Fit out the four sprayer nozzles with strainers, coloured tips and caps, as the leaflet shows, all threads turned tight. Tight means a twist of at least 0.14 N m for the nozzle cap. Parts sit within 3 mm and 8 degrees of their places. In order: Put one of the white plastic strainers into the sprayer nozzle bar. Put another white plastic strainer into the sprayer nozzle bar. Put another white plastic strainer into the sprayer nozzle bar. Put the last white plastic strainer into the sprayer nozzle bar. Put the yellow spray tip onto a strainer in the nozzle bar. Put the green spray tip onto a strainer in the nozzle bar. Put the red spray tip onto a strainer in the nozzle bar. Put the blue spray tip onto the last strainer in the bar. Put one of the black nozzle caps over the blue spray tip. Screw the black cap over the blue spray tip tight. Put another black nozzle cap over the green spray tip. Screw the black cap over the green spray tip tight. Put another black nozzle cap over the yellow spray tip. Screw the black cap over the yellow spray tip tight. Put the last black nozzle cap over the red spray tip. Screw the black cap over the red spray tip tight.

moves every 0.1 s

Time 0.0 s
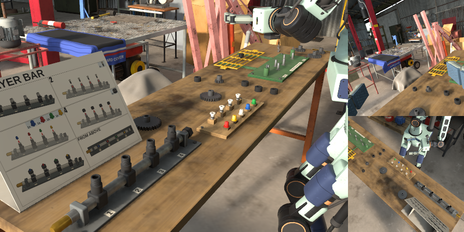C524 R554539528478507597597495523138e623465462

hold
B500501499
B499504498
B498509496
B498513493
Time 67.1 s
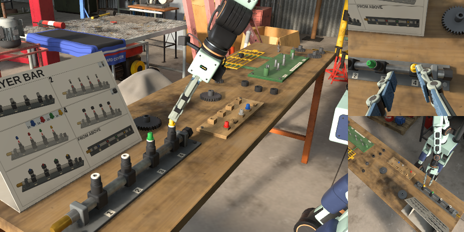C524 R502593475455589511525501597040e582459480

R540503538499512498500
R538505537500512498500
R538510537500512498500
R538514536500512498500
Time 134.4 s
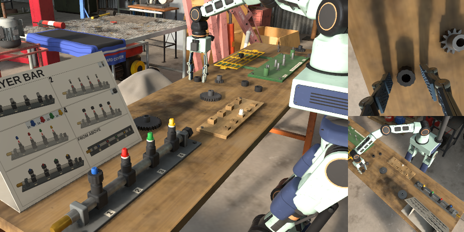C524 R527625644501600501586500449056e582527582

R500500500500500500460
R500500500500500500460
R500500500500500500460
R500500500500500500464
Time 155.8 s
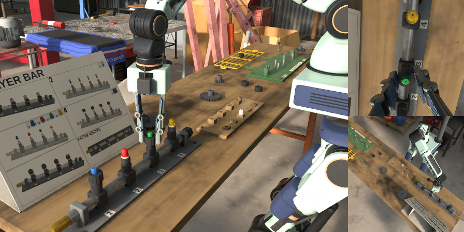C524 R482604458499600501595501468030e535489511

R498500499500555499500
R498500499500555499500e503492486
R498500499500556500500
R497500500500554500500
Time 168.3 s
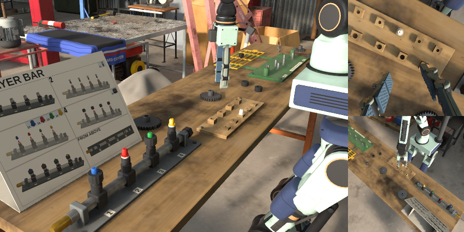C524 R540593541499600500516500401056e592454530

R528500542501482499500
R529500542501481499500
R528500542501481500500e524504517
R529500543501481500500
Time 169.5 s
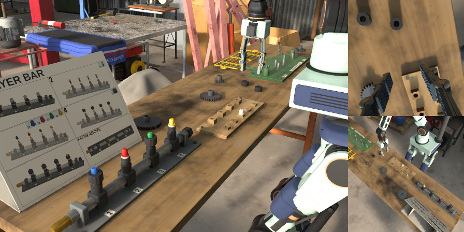C524 R577600593500600500584500446056e623466554

R523526534501482499500
R522528532501483500500e519530525
R520527529501484500500
R514520521501488500500
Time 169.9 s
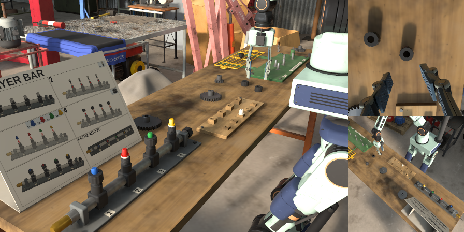C524 R587611607500600499595500470056e631479565

R508513513501492500500
R504505506
hold
hold
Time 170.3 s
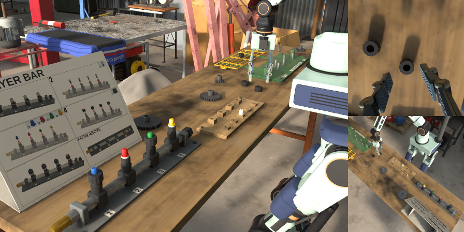C524 R590615611500600500597500477056e633483567

hold
R501506501
R502512502
R501517502
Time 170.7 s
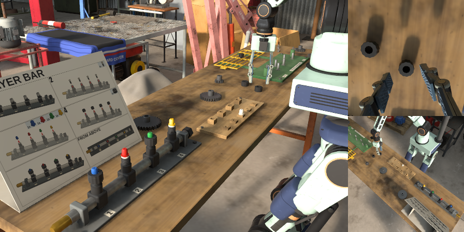C524 R590617611500600500597500477056e633484568

R501519502
R501517501
R500513500
R499507499
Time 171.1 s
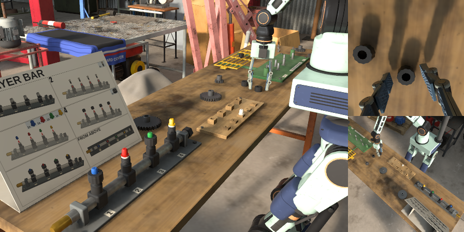C524 R590624612500600500597500477056e632489571

R500503499
hold
hold
R500500500500500500460
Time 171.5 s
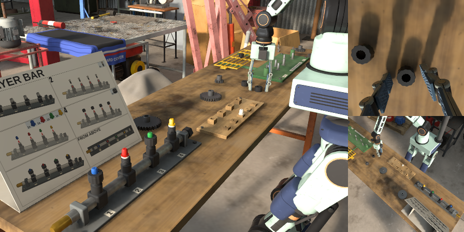C524 R590625612500600500597500477056e631489572

R500500500500500500460
R500500500500500500460
R500500500500500500460
R500500500500500500466
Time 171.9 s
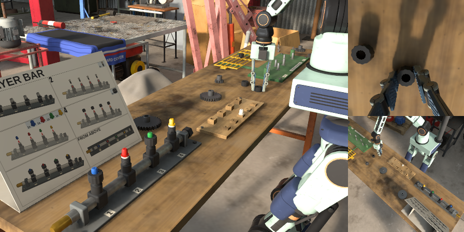C524 R590625612500600500597500477031e631489572

hold
hold
hold
R500492500500497500500
R500483500500494500500
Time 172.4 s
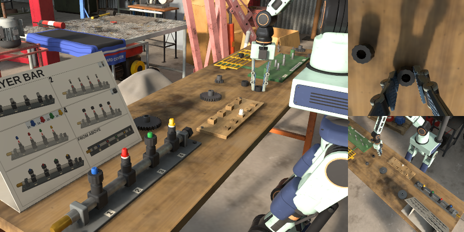C524 R590624612500600500598500479030e632488571

R499471499500490500500
R498462498500485500500
R496459494500483500500
R494461490499482500500
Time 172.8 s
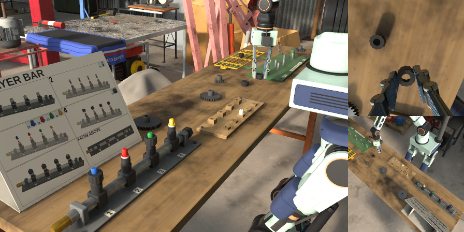C524 R589609610500600501600500499030e635480564

R490466485499481500500e507485483
R487471481500481500500e505486484
R483477474500481500500
R479483469499481500500
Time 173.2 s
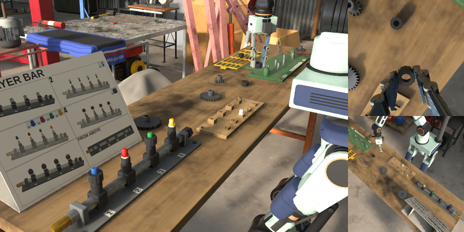C524 R584596602500600501596499527030e636472556

R476491464499481500500
R473497460499481500500
R470500456499481500500
R470500457499482500500
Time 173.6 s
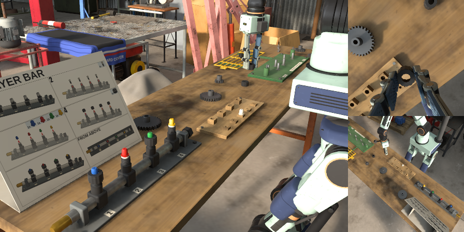C524 R572593585501600501584499554030e631467553

R471500457499482501500
R471500456499481501500
R471500456499481500500e482499503
R471500456499481500500e479501504
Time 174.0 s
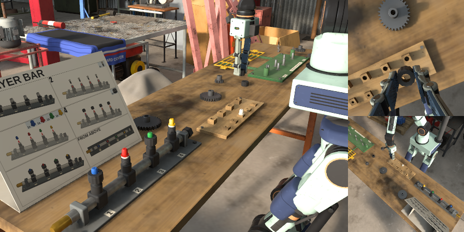C524 R559593566500600501566499575030e623465552

R471501455499481500500e476501504
R471501457500482501500e474502505
R470500456500481501500e471503505
R470500456499481500500
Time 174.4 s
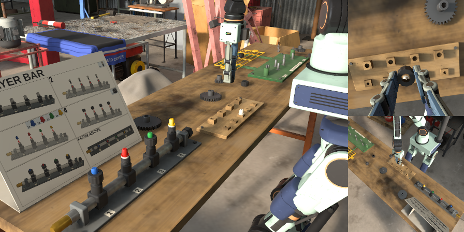C524 R545594547500600501542499591030e611466554

R470500455499481500500
R470500456499481501500
R471501456499481501500
R471501457499482500500
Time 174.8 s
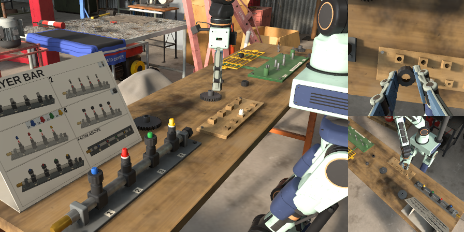C524 R532594528500600501513499599030e594469555

R471500457500482500500
R471500457500481501500
R471500456499481501500
R470501456499481500500
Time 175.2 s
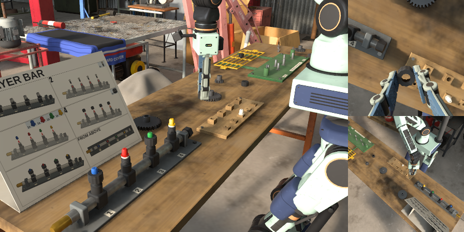C524 R518594509500600501485499599030e575474552

R471501457500482500500
R471500457500482501500e461519486
R472500458499482501500e464519485
R474501462499483501500e468517482
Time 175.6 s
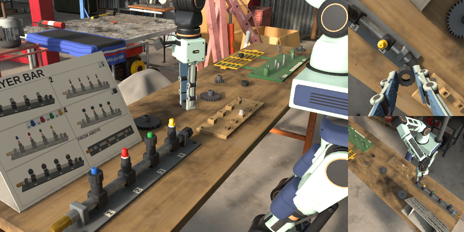C524 R505594490501600501458499591030e557482546

R481500471500488501500e477513485
R488500482500493501500e486508490
R495499492499496501500
R499500498
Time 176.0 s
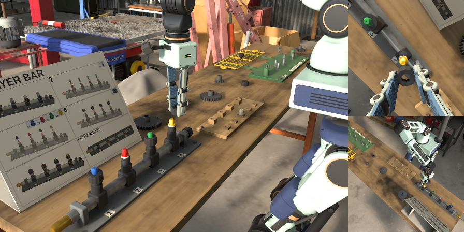C524 R499594481500600501446499584030e550486541

R500500500
hold
R499500500
R496501497
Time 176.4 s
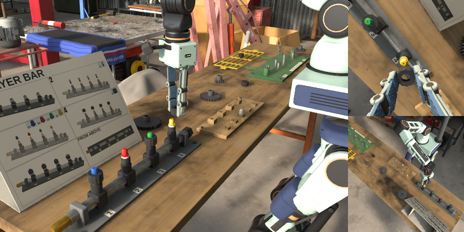C524 R499594481499600500446499584030e550486542

R492503495500501500500
R491508494
R492511495
R495513497
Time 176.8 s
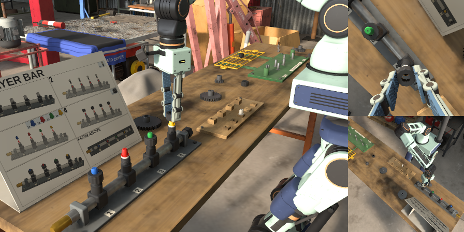C524 R496597479500600501447499585030e546489539

R499512499
R500510500
R500509501
R500508500
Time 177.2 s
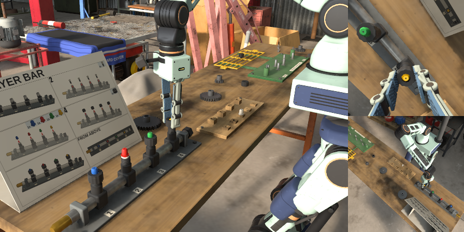C524 R495602479500600500447499585030e545491539

R501507500
hold
hold
R499502501500516500500
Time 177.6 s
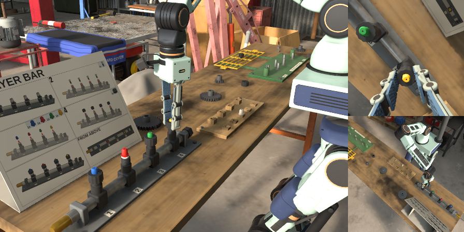C524 R495603479499600500450499586030e544492539

R499502501500534499500
R499502501500545499500e501490489
R499502501500553500500
R499502501501555500500
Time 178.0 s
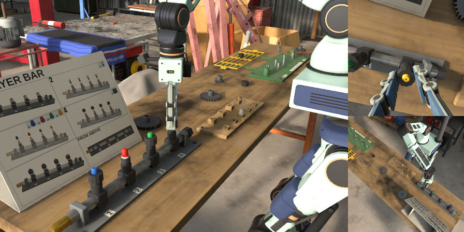C524 R495603479499600500517500599030e545487534

R499502501500555499500e501488485
R499502501500556500500
R499502501501556500500
R499502501501557500500e502489482
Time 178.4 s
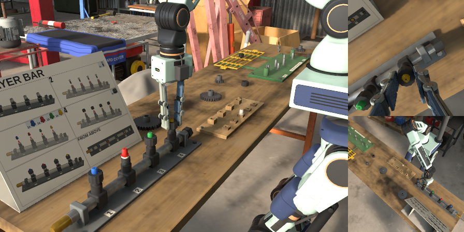C524 R495603479499600500584501554030e546480527

R499502501500556500500
R499502501500556499500
R499502501501556499500
R499502501501555499500
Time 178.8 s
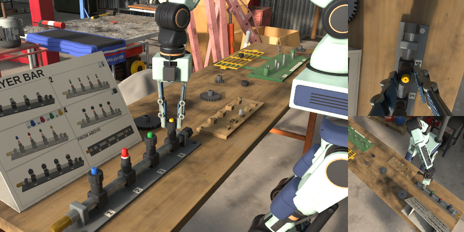C524 R496603479499600500597501474030e548475519

R499502501500555499500
R498502501500556499500
R498502501500556499500
R498502501500557500500
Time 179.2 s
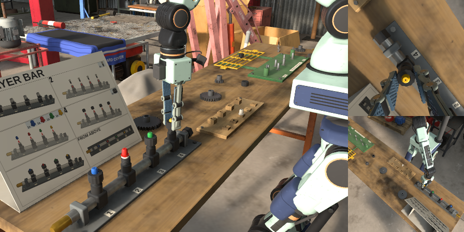C524 R496603478499600501545501411030e549471510

R498502501500557500500
R498502502500556500500e501497484
R498502502500555500500
R498502502500556500500
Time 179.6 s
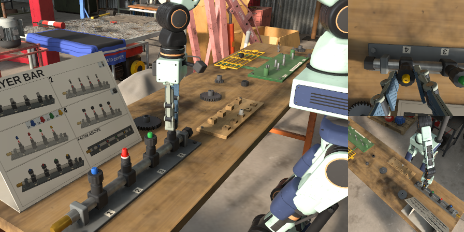C524 R496603478499600501464500407030e550469502

R498502502500556500500
R498502502500556500500
R498502502500556500500
R498502502500557500500
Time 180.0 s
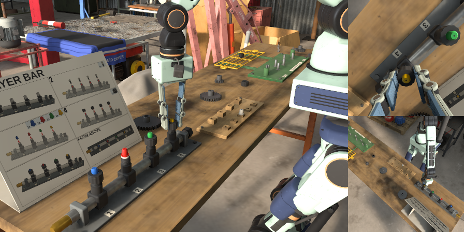C524 R496603478500600500407500464030e552468493

R498502503500554500500
R498502503500549500500
R498502503501541500513
R498502502501524500500
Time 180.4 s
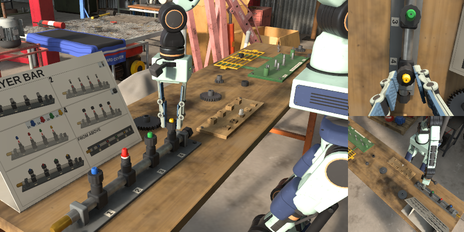C524 R496604478500600501404500528034e553468486

R498502502500508500500
hold
R500500499500498500500
R500500499500484500500
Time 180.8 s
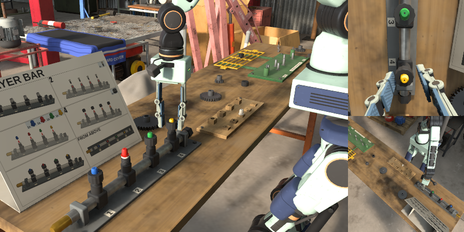C524 R495604479500600500404500527043e552468485

R500500500500468500500
R500500500500456500500e497500517
R500500500500448500500
R500500500500446500500
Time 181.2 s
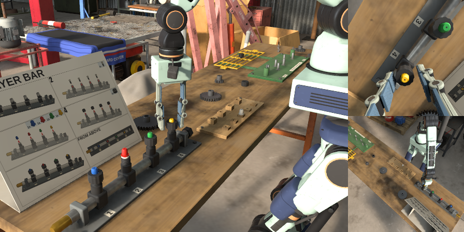C524 R495604479500600501409500459043e551468492

R500500500500446500500
R500500500500445500500
R500500500500446500500
R501500500500445500500
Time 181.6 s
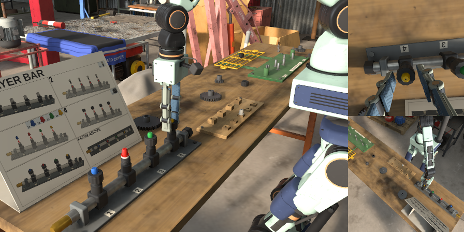C524 R495604479499600501460501409043e550469499

R500500499500446500500
R500500499500446500500e495507522
R500500500500446500500
R500500501500446500500
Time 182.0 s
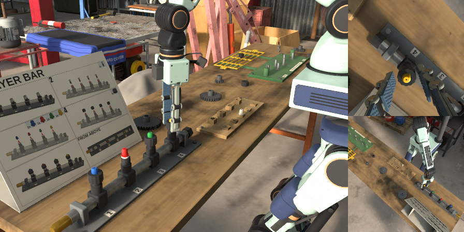C524 R495604479499600501549501413043e549471509

R500500500500446500500
R500501499500445499500
R500500499500445500500
R500500500500444500500
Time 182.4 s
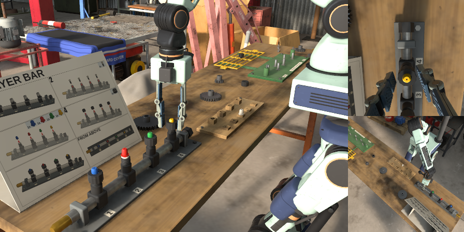C524 R495604478499600501598501478043e547475517

R501500500500445500500
R500500500500446500500
R500500500500445500500
R500500500500445500500e496516521
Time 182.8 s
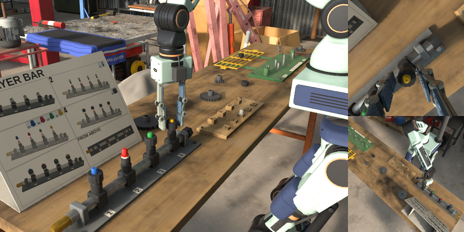C524 R495604479499600501581500558043e546480525

R500501500499446500500
R500501500499446500500
R500500499500444500500
R500500500500445500500
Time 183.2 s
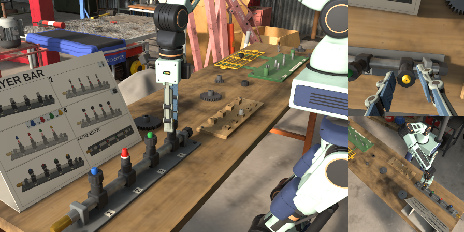C524 R495604478500600501511499599043e545487533

R501500500500447500500
R501500500500453500500
R500500499500461500500
R499500500500478500500
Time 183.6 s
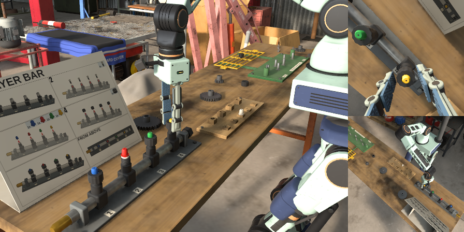C524 R495604478500600501449499586043e544492538

R500500500
R501501500500499500500
hold
R500500500500500500476
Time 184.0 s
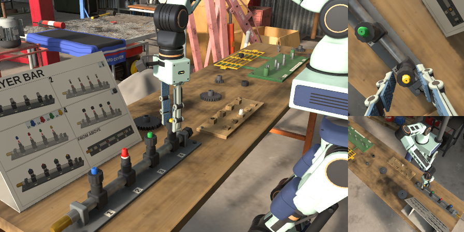C524 R495604478500600501447499585043e544492538

R500500500
R500501500500503500500e500502503
R500501500500517500500
R500501501500532500500
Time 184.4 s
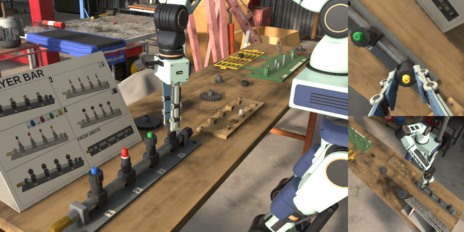C524 R495604478500600501463499593031e544492538

R500501501500543500500
R500501500500551500500
R500501500500554500500e503487487
R500501500500555500500
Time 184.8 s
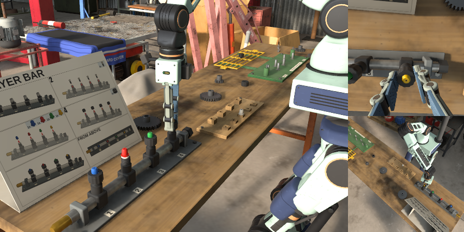C524 R495604479499600500538500592031e545486533

R500501500500556500500
R500501500500554500500
R500501500500554499500
R499501500500555499500e501489483
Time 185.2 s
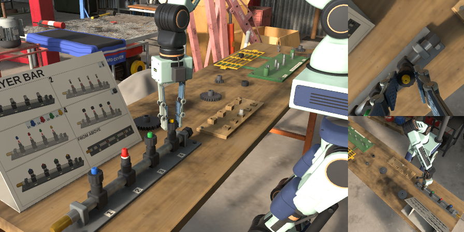C524 R495604479499600500594500534031e546480525

R499501499501555500500
R499501499501555500500
R499501500500555499500
R498501500500555499500e502493483
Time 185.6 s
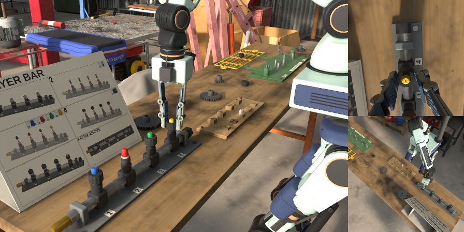C524 R496604479499600500588501453031e548474516

R498501500500555500500
R498501500500554500500
R498501500500554500500
R498501500500556500500
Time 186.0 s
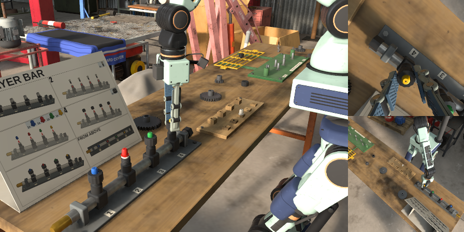C524 R496604478499600501525501403031e549471508

R497501501500555500500
R497501501500555500500e502497484
R497501501500554500500
R497501501500555500500
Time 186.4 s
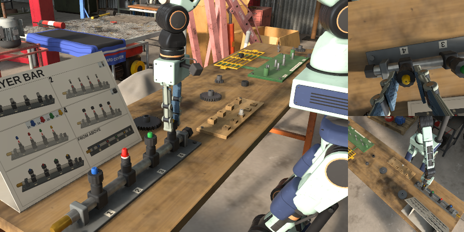C524 R496604478500600500445500416031e550469500

R497501502501556500500
R497501502501555501500
R497501502501554501500
R498500502501553500500
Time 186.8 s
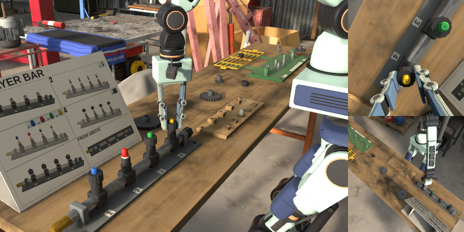C524 R496604478500600500401500484031e551468491

R498500503501548500500
R498500503501539500512
R498501503501523500500
hold
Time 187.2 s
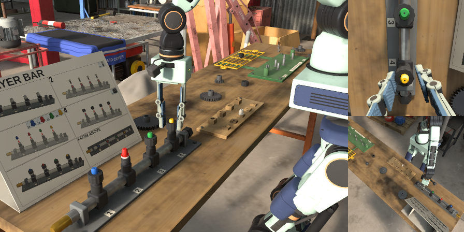C524 R495604479500600500405499532043e552468486

hold
R500500499500497500500
R500500499500484500500e498500508
R500500500500468500500
